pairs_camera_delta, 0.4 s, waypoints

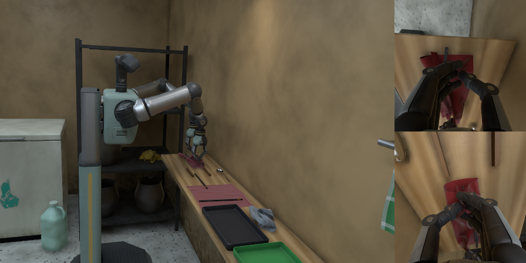R 10 164 2091, -6 97 23, -99 -3 -16, 0, tips 0 -5 143, 23 2 144, 0 11 147, -23 3 144. L -33 118 2284, -5 97 22, 96 -1 28, 0, tips 0 6 143, 23 -3 144, 0 -11 147, -23 -2 144. Base. Camera 691, 6 -97 -23

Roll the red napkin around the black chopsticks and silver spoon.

R: position x=+27 y=-11 z=+4 rotation rx=+0.4 ry=-4.8 rz=-1.5 grip=+1 thumb thumb_x=+0 thumb_y=+5 thumb_z=-2 index index_x=+0 index_y=+0 index_z=+0 middle middle_x=+0 middle_y=-8 middle_z=-3 ring ring_x=+0 ring_y=+0 ring_z=+0 | L: position x=+19 y=-12 z=+3 rotation rx=+0.1 ry=+0.1 rz=-0.2 thumb thumb_x=+0 thumb_y=-5 thumb_z=-2 index index_x=+0 index_y=+0 index_z=+0 middle middle_x=+0 middle_y=+8 middle_z=-3 ring ring_x=+0 ring_y=+0 ring_z=+0
